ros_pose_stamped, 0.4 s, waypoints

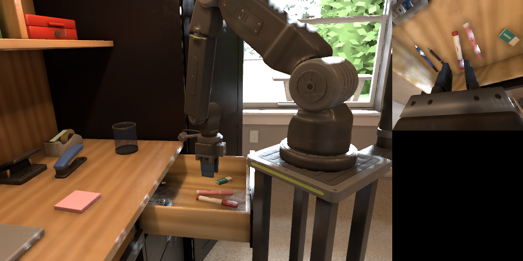R 350 -10 114, 0 0 -100, 52 -86 0, 27. Camera -276 460 486, 79 -54 -29, -57 -82 -4
pose: {position: {x: 0.3496, y: -0.0098, z: 0.1145}, orientation: {x: 0.963, y: 0.269, z: 0.001, w: 0.001}}
gripper: {position: 0.0272}

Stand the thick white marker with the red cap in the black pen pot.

pose: {position: {x: 0.3768, y: 0.0073, z: 0.0505}, orientation: {x: 0.962, y: 0.273, z: -0.002, w: 0.001}}
